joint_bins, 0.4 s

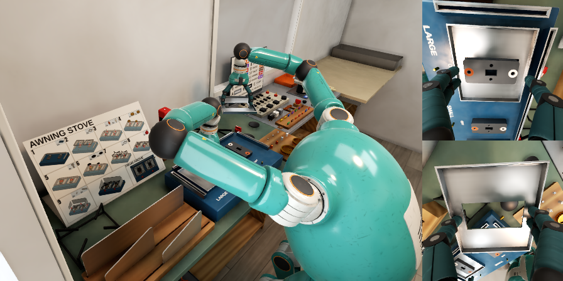R joints 125 82 -75 90 -74 102 -3, 541 -314 197, 0 0 -100, -75 -66 0, 117, tips 0 -64 147, 12 70 147, -12 69 147. L joints 138 57 -94 113 -71 77 73, 446 62 109, 1 -1 -100, 99 -15 1, 115, tips 0 67 145, 12 -65 146, -12 -65 146. Torso joints 348. Base. Camera 6 748 752, 44 -71 -55, -83 -56 5

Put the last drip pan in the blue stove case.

141 122 133 181 147 123 247 255 128 127 127 128 129 127 128 129 127 128 128 128 128 128 128 128 232 128 128 128 128 128 128 128 128 128 128 128 128 128
